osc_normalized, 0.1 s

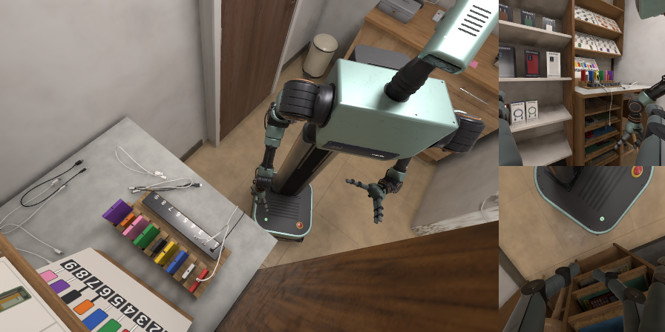R 113 -245 589, 0 -1 -100, 79 61 0, 58, tips 0 -12 145, 12 103 129, -12 23 147. L 164 170 932, 56 -80 20, -81 -58 -5, 126, tips 0 96 132, 12 -103 128, -12 -103 128. Base. Camera 549 -370 1848, -44 4 -90, -15 98 12

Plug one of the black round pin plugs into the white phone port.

[0.035, -0.023, 0.031, -0.045, -0.059, 0.197, 0.07, 0.000, 0.000, 0.000, 0.000, 0.000, 0.000, 0.000, 0.000, 0.000, 0.000, 0.000, 0.000, 0.000, 0.000, 0.000, -1.00, 0.000, 0.000, 0.000, 0.000, 0.000, 0.000, 0.000, 0.000, 0.000, 0.000, 0.000, 0.000]
